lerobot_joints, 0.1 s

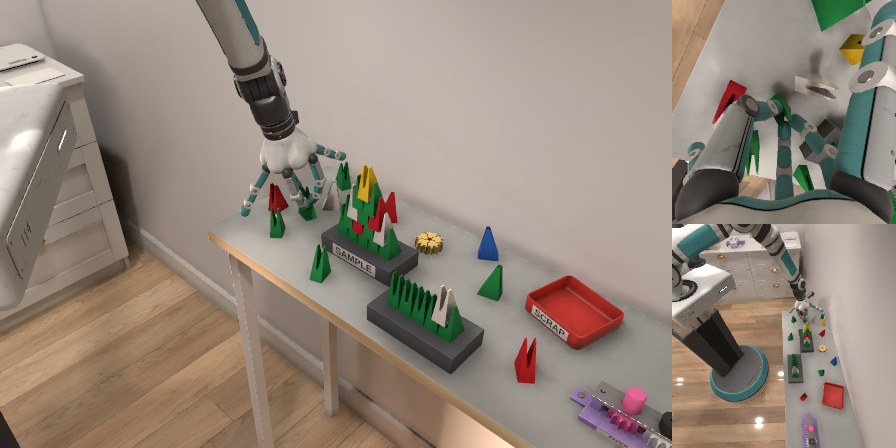R joints -51 63 89 -33 20 152, 478 441 47, 26 3 -96, 32 -95 5, 15, tips 0 -17 147, 111 -36 131, 8 12 147, -8 13 147, -113 -37 129. Torso joints 856. Base. Camera 352 -503 652, 16 80 -58, 98 -20 -2
{"j1.pos": -50.7, "j2.pos": 62.7, "j3.pos": 89.3, "j4.pos": -32.6, "j5.pos": 19.5, "j6.pos": 151.9, "grip.pos": 9, "thumb_x.pos": 0.0, "thumb_y.pos": -17.1, "thumb_z.pos": 146.9, "index_x.pos": 111.4, "index_y.pos": -35.9, "index_z.pos": 130.7, "middle_x.pos": 7.9, "middle_y.pos": 11.6, "middle_z.pos": 146.9, "ring_x.pos": -8.4, "ring_y.pos": 12.6, "ring_z.pos": 147.2, "little_x.pos": -112.6, "little_y.pos": -36.7, "little_z.pos": 129.0, "t1.pos": 855.7, "forward.pos": 0.0, "left.pos": 0.0, "turn_left.pos": 0.0}

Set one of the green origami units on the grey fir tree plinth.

{"j1.pos": -50.6, "j2.pos": 60.3, "j3.pos": 91.1, "j4.pos": -30.7, "j5.pos": 19.8, "j6.pos": 148.7, "grip.pos": 0, "thumb_x.pos": 0.0, "thumb_y.pos": -9.1, "thumb_z.pos": 143.8, "index_x.pos": 106.2, "index_y.pos": -34.3, "index_z.pos": 134.8, "middle_x.pos": 6.6, "middle_y.pos": 8.1, "middle_z.pos": 145.3, "ring_x.pos": -5.7, "ring_y.pos": 7.1, "ring_z.pos": 144.5, "little_x.pos": -106.6, "little_y.pos": -34.7, "little_z.pos": 134.0, "t1.pos": 855.8, "forward.pos": -0.2, "left.pos": 0.2, "turn_left.pos": 0.0}
